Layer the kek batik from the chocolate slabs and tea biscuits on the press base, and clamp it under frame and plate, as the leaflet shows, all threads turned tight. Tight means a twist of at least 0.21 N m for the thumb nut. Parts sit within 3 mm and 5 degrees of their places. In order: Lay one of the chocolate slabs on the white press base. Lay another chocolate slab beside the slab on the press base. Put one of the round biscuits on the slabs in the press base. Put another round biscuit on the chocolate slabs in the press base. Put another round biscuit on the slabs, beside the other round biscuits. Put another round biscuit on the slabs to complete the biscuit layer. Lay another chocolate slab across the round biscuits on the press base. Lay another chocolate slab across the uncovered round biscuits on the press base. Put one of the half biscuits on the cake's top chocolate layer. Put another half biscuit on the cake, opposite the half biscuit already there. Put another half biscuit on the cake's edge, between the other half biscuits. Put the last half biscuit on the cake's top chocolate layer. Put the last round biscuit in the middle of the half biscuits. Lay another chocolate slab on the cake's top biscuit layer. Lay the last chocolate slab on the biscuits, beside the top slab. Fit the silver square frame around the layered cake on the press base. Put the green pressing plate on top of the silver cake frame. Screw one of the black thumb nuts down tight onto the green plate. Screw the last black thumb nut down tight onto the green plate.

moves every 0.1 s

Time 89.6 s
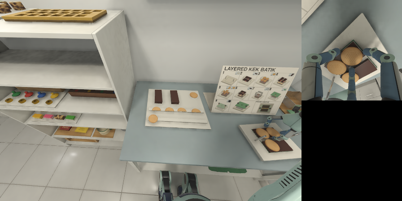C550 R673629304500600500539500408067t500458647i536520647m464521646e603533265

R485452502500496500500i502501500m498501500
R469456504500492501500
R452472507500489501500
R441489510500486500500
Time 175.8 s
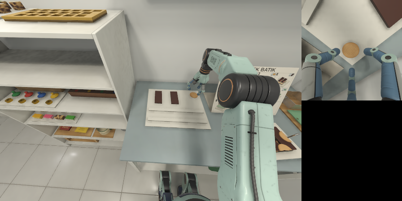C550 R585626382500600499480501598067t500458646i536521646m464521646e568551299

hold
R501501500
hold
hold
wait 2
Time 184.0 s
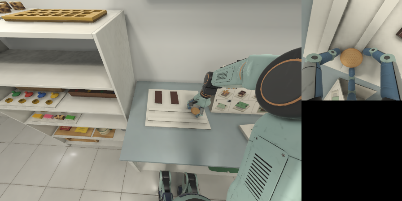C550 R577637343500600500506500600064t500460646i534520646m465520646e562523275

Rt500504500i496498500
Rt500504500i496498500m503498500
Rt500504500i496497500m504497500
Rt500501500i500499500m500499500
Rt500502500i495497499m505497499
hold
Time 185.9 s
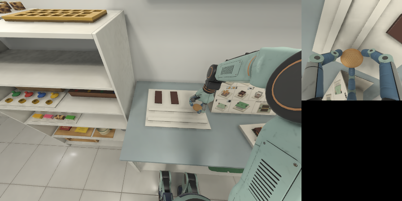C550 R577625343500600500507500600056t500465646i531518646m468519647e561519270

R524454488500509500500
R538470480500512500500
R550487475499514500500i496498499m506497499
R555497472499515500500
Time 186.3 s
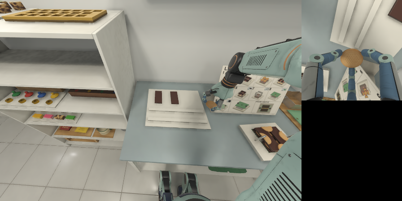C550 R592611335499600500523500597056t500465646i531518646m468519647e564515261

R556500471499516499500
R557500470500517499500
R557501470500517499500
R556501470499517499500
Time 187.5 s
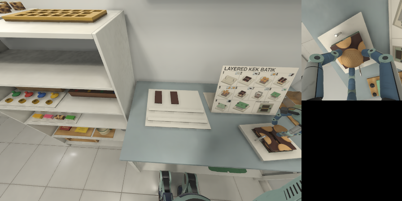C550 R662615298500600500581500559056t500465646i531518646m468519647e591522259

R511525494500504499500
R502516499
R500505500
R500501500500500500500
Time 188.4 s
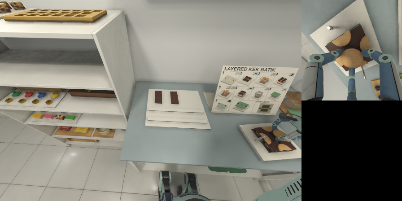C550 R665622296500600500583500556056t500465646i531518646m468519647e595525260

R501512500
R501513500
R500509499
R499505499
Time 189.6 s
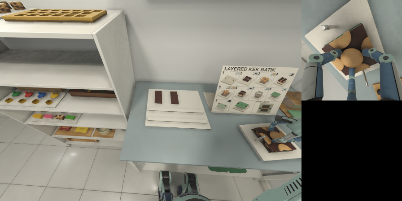C550 R665627296500600500583500556060t500462647i533519647m466520647e596526261

hold
Rt500498500
hold
Rt500499500
Ri501500500
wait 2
R499482501t500489500i510506500m490505500
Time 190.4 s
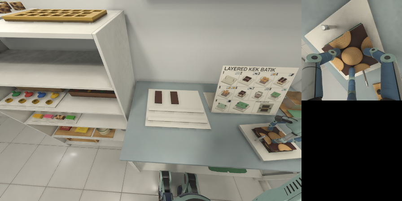C550 R665627296500600500583500556066t500459647i536520646m464521647e596526261

R494464504500501500500
R478462511500502500500
R461471520500503500500t500497500
R449484526500505500500
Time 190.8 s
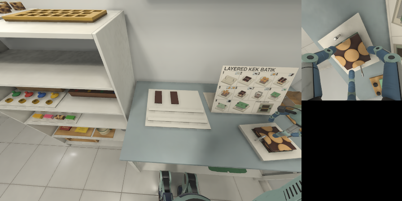C550 R656613301500600500584499554087t500448647i545526647m455526647e587520258

R443494528499507501500
R443499528499507501500
R442500529500508501500
R442500530501508501500
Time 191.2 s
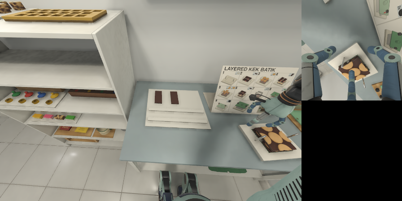C550 R631611313501600500590500544088t500448647i545526646m455526647e574515258

R443500531500508501500
R445501533500509501500
R446501534500509501500
R446500536501509501500
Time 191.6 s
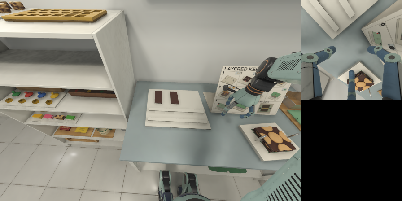C550 R607611327501600499595500532088t500448647i545526646m455526647e567514259

R447500537501509501500
R448501539500509501500
R449501541500509501500
R451501542501509501500
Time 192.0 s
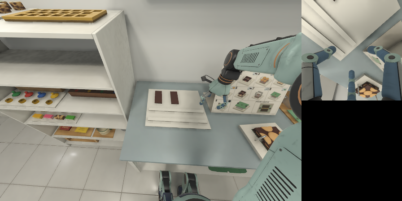C550 R585611343501600499598500519088t500448647i545526646m455526647e563518266

R451501542501508501500
R452501543500508501500
R453502544500508500500
R453506544501508500500
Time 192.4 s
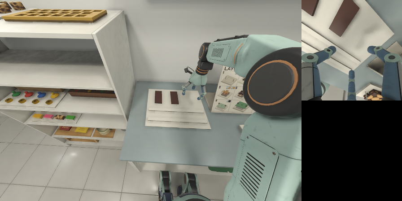C550 R564611361501600499600499507088t500448647i545526646m455526647e558526279

R455512541501507501500
R466527530501505501500
R480541519501503501500
R491541509501502500500
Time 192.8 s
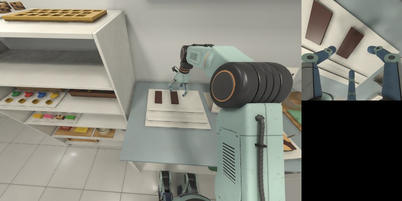C550 R549621375500600500600500499088t500448647i545526646m455526647e552538292

R498532503
R500517500
hold
hold
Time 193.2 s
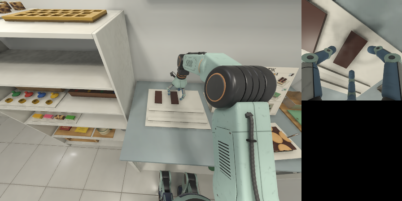C550 R549630376501600500600499498088t500448647i545526646m455526647e552541294

R501500500
hold
hold
hold
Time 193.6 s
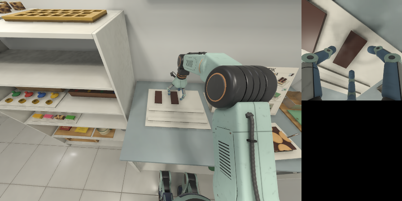C550 R549630376500600500600500498088t500448647i545526646m455526647e552540294

R501508498500502500500
R503516497500504500500
R503517498
R501514499
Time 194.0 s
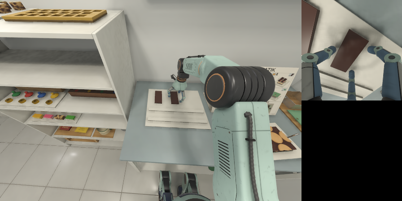C550 R550635375500600500600500494088t500448647i545526646m455526647e552541294

R500508500
R500503500
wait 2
Rt500512500i490494500m510494500
hold
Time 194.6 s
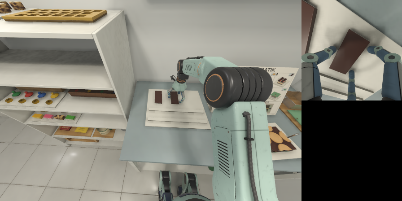C550 R550637375501600500600499494088t500448647i545526646m455526647e552542295

Rt500510500i490494500m510494500
Rt500501500i498498500m502499500
Rt500504499i496497499m505497499
Rm504497499
Rt500507499i494495499m506496499
hold
Rt500507499m505495500
Ri496495500m504495500
hold
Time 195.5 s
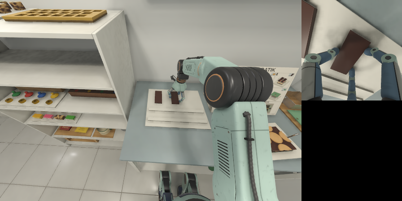C550 R550637375501600500600499494070t500456647i536522646m463522647e552542295

R500496500
R500489500
R500475500
R500461500i497494499m502495499
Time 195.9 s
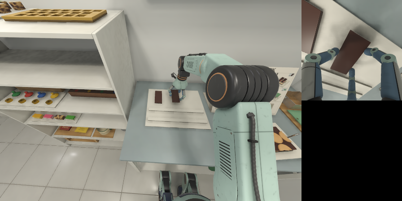C550 R550630375500600500600500494070t500456647i536522647m463522647e552540293

R506451495
R518450485i495496499m505497499
R532461474499502501500
R542480464499505501500
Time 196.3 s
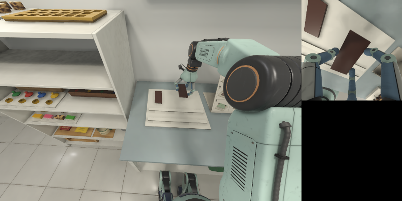C550 R560612367500600500600500492069t500456647i536522647m464523646e555530285

R549494458499510500500
R551499456500516499500
R552499457500520499500m503495499
R552499458499521500500
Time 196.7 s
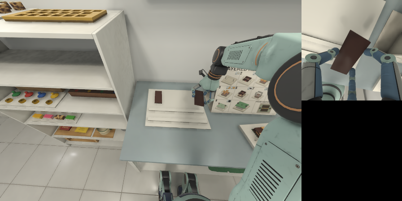C550 R581611348500600501595501469069t500456647i535522647m464522646e562520270

R554500459499523500500
R555500461499524499500
R556500463499524499500
R557500464499524500500
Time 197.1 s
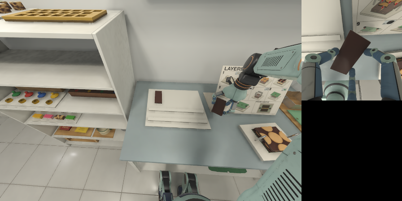C550 R605611331499600501578501438069t500456647i535522647m464522646e566516262

R558500466499525500500
R559500468499525499500
R560500470499525499500i497495499m502495500
R562500471499525499500
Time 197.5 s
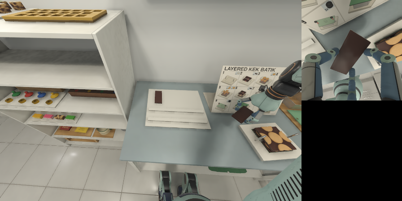C550 R627611319499600500554501416069t500456647i535522647m464522646e574516260

R563501472500524499500
R562501473500523499500
R559505474499521499500
R555512476499519499500
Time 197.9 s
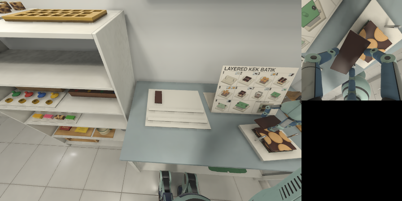C550 R656612306499600500519500402069t500456647i535522646m464522647e586521260

R542520482499514499500i496496499m504497499
R523526491500509499500
R507522498500505499500
R501511500
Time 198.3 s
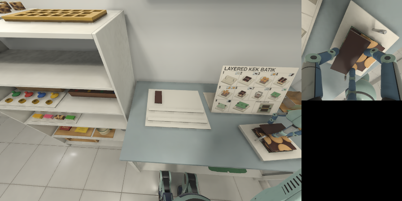C550 R664621302500600500507500400068t500456647i535522646m465522646e595526262

hold
R500500500
hold
hold
Rm502495499
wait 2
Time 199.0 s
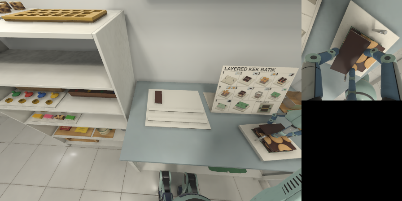C550 R665621302500600500507500400068t500456647i534522646m465522646e595526262

R501506500
R502512500
R502513500
R501509500
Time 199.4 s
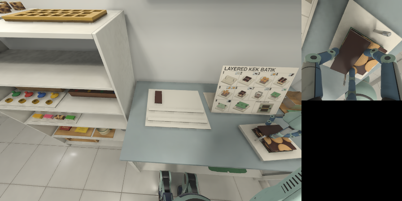C550 R665625302500600500507500400068t500456647i534522646m464522646e597528263

R500504500
Ri498495499
R500500500
hold
Rt500505499i498496499m502497499
Rt500502500i499499500m501499500
Rt500499500i501501500m499501500
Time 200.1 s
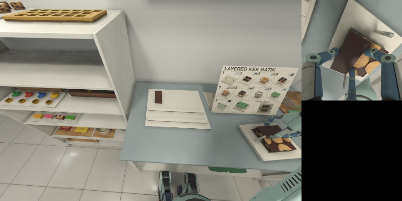C550 R665627302500600500507500400070t500455647i535523646m464522646e597528263

Rt500497500i503502500m497502500
Rt500497500m497501500
hold
Rt500499500i503501500m498500500
Rt500501499i503500500
Rt500501500
hold
Rm499500500
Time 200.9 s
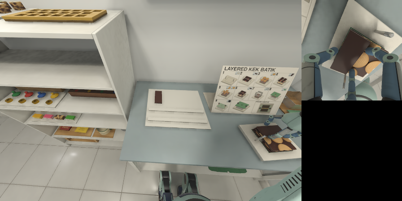C550 R665626302500600500507500400076t500453647i540524646m461523646e597528263

R499497500t500494500i506502501m494503501
R498481501
R493465504
R476464512500497500500
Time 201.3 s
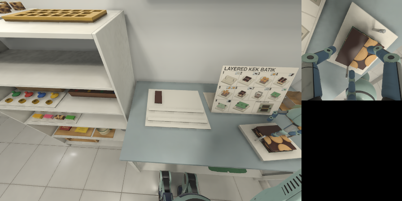C550 R663617303500600500507500400088t500448647i545526647m455526647e594525262

R457472522500492500500
R446484528500488500500
R442495530500486501500
R441500531500484501500
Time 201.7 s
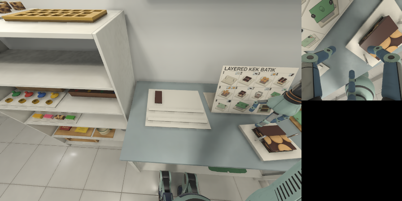C550 R643611313501600500523500403088t500448647i545526647m455526647e581519261

R440501531500483501500
R440500531500482501500
R441500531500482501500
R440501531500482501500
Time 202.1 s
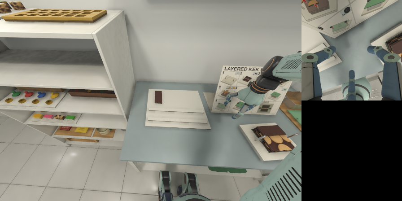C550 R614611328501600500550499414088t500448647i545526647m455526647e571516262

R439500532500481501500
R439500532500480501500
R440501531501480501500
R440501531501480501500
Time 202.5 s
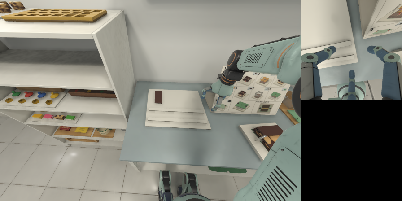C550 R591611340501600500571499429088t500448647i545526647m455526647e564517265

R441501531500480501500
R440501532500480501500
R439501532501481501500
R439501531501481501500
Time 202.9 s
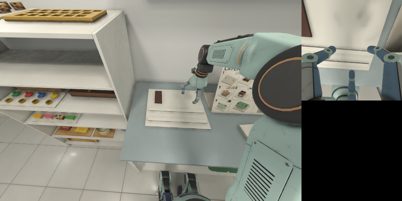C550 R562611355501600500590499456088t500447647i545526647m455526647e557521273

R440501530500482501500
R441501531500482501500
R440502532500482501500
R440504531501484501500
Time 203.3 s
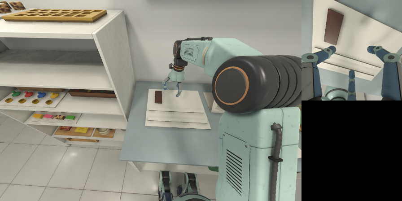C550 R539611367501600499598499478088t500447647i545526647m455526647e549530284

R443509529501485501500
R456525522501488501500
R471541515500491501500
R487542507
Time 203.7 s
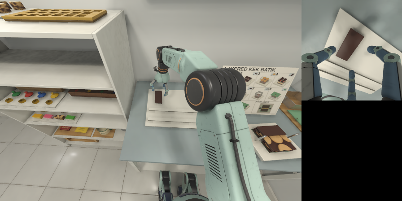C550 R519623377500600499600500498088t500447647i545526647m455526647e540543295

R496534502
R500518500501500500500
R501506500501500500500
hold
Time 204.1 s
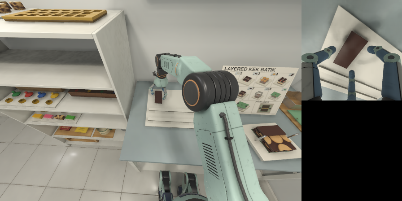C550 R519630378500600500600500498088t500447647i545526647m455526647e539546297

hold
hold
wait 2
R502508498500502500500
R503515497500504500500
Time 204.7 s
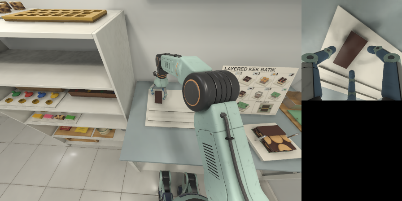C550 R519630378500600500600500497088t500447647i545526647m455526647e539546296

R503517498
R501514499
R500508499
hold
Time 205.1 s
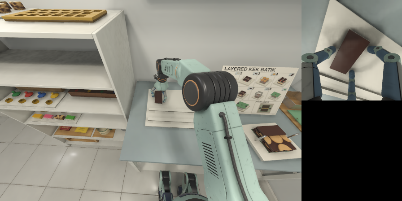C550 R520637377500600500600500494088t500447647i545526647m455526647e539547297

R500501500
Ri500501500
Rt500506500i495498500m504497500
Rt500512500i490494500m510494500
Rt500512500i490494500
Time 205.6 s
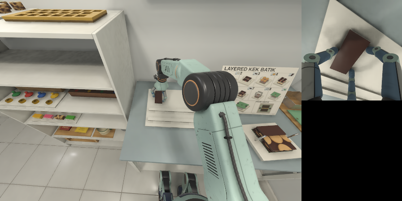C550 R520637377500600500600500494076t500455647i540523647m460523647e539547297

Rt500501500i498499500m502499500
Rt500504499i495497499m504497499
Rm505496499
Rt500507499i494496499m506496499
Rt500507499i495495499m505496499
hold
Rm504495499
hold
R500499500
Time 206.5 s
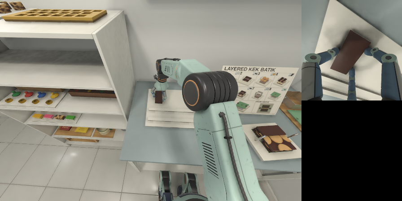C550 R520637377500600500600500494070t500456647i537522646m463522646e539547297

R500492500
R500481500
R500465500i495496499m505496499
R503453499500502500500
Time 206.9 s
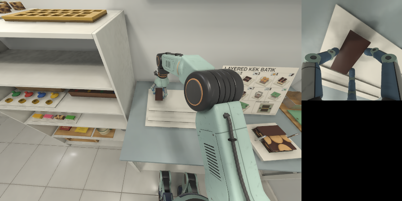C550 R520626376500600500600500494070t500456647i536522646m464522646e539544295

R515450491500506500500
R531456481500510500500
R546473472499513500500
R555489466499514500500
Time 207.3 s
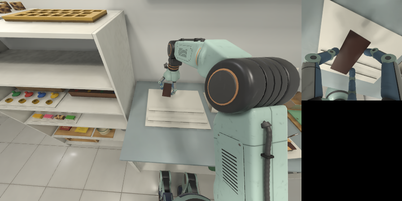C550 R535611367500600500598500478069t500456647i535522646m465522646e546532286

R558498464499515500500
R558499464499516500500
R559499463499516499500
R558500463500516499500i497496500m503495500
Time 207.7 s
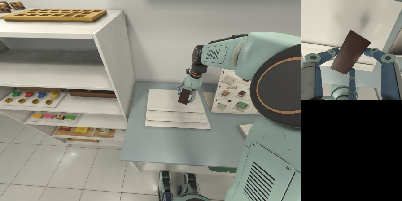C550 R557611353499600500591501459069t500456647i535522646m465522646e555520272

R558500464500517499500
R559499464499517499500
R559499464499517500500
R559500464499517500500
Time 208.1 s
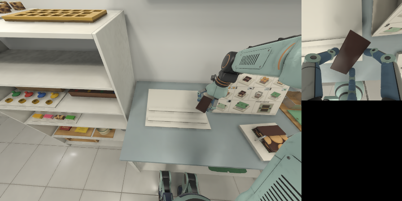C550 R585611335499600501575501434069t500456647i535522646m465522647e561515261

R559500464499518499500
R558500464499518499500i498495499
R559500464499517499500
R559500464499517499500
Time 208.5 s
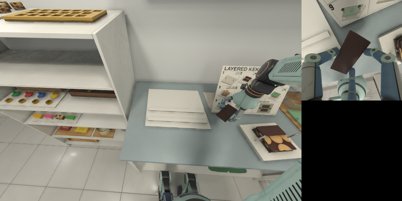C550 R607611321499600500558501419069t500456647i535522646m465522647e565513256

R559500463499517499500
R559500463499516499500
R560500464500516499500
R560500464500516499500
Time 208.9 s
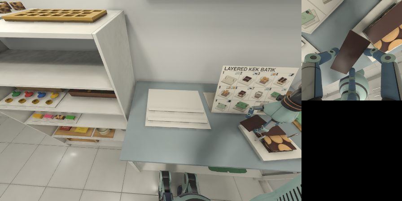C550 R632611305499600501536501407069t500456647i535522646m465522647e573514254

R560500463499515499500m502495499
R559501464499514499500
R556508466499513499500
R549515471499512499500
